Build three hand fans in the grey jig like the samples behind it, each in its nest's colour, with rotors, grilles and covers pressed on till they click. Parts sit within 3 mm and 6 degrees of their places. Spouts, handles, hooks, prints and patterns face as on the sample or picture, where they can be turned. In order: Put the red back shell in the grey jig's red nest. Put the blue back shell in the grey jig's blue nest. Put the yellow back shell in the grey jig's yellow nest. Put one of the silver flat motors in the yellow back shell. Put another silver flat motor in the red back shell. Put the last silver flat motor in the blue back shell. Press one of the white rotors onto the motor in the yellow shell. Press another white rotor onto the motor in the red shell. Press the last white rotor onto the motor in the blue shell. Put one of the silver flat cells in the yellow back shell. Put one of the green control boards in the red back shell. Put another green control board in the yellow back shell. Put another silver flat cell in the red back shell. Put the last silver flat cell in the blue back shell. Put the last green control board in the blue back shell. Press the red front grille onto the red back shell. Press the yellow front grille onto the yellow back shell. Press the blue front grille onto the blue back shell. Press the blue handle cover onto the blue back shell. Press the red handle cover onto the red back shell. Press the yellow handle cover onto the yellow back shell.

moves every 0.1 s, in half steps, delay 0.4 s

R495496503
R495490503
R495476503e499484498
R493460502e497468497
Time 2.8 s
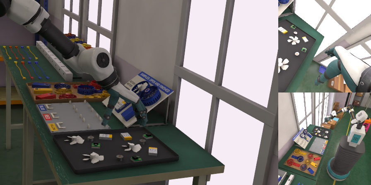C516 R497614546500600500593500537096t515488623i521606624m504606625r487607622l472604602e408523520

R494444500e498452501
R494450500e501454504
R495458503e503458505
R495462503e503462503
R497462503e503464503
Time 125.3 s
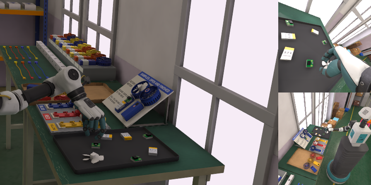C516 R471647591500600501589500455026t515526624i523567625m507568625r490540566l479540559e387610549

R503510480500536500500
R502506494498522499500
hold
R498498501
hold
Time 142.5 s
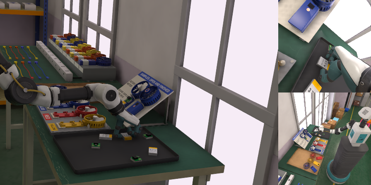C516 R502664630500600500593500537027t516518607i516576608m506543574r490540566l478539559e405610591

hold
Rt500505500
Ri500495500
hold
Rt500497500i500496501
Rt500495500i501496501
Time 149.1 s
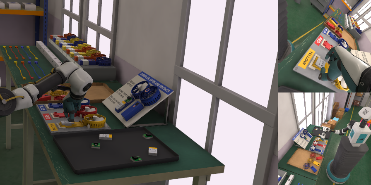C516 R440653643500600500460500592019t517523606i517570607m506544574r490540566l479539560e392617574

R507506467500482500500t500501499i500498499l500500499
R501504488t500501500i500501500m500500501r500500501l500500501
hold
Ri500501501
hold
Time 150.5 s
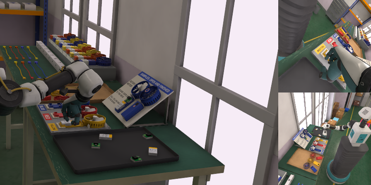C516 R445651625500600500436500577015t517526606i517568608m506544575r490540566l479539560e401607560

B491486516
B489482520
B487479523
B484476527
B483474530
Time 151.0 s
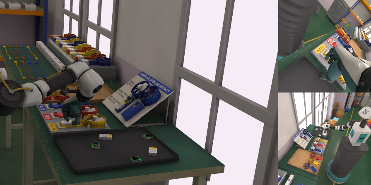C516 R446651625500600500435500576015t517526606i517568608m506544575r490540566l479539560e403607559

B481471534
B480469536
B479466539
B478465540
B477463542
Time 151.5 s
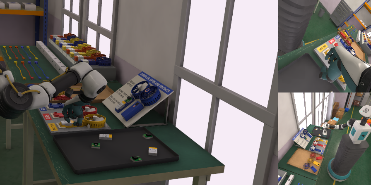C516 R447651623500600500428500570015t517526606i517568608m506544575r490540566l479539560e411607553

B476462543
B477461544
B476461545
B476460545
B476461544
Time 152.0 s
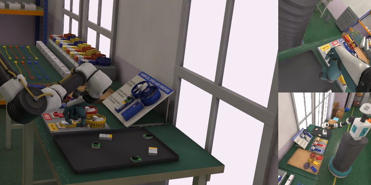C516 R450651620500600500419500559015t517526606i517568608m506544575r490540566l479539560e424607546

B476462544
B476463543
B478464541
B478465540
B479467538
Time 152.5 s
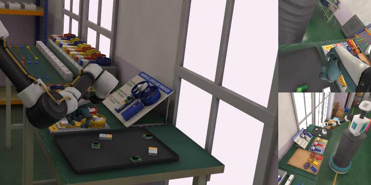C516 R454651617500600500410500545015t517526606i517568608m506544575r490540566l479539560e440607540

B481470535
B483472532
B484475528
B486478525
B488481522
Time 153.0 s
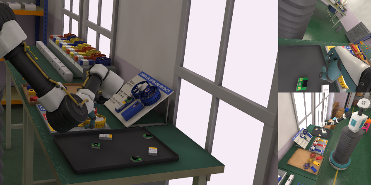C516 R458651615500600500405500531015t517526606i517568608m506544575r490540566l479539560e456607537

B490484518
B492488514
B494492510
B496495506
hold
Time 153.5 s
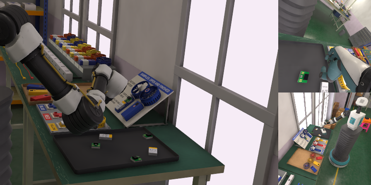C516 R461651614500600500402500521015t517526606i517568608m506544575r490540566l479539560e467607536

hold
R508494494500492500500
R521494483500484500500
R540500465500476500500
R550510453500472500500
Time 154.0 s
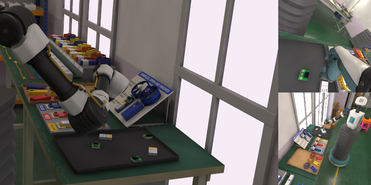C516 R462651614500600500402500517015t517526606i517568608m506544575r490540566l479539560e470607536

R544514460500472500500
R528514474500480500500
R509508488498488499500
hold
hold
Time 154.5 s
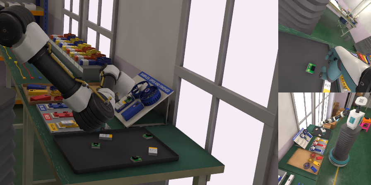C516 R469651608500600500400500502015t517526606i517568608m506544575r490540566l479539560e475603534

hold
hold
hold
hold
R500512500502504501500
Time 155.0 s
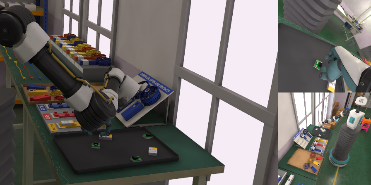C516 R473654605500600500400500492015t517526606i517568608m506544575r490540566l479539560e475603535

R500528500
R498534499500504500500
R498528499
R498516499
hold
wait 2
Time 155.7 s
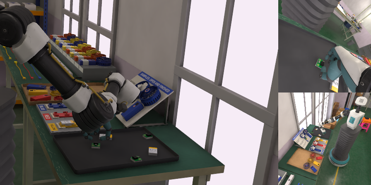C516 R473659605500600500400500494015t517526606i517568608m506544575r490540566l479539560e473605535

hold
Rt501505500i501495500
hold
Ri500495500
Ri500495500
Ri500495500
Rt500501500i501495500
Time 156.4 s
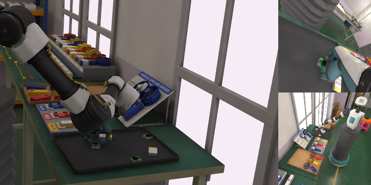C516 R473661605500600500400500495014t517527606i518567608m506544575r490540566l479539560e472606535

Rt500499500i500499499l500500499
Rt500502499i500498498m500500498r500500498l500500498
R498494501t500503498i500497497m500500497r500500497l501500497
R497478503500504500500m500500497
R495460509500510500500t500504498i501495498m500500497r500500497l501501497
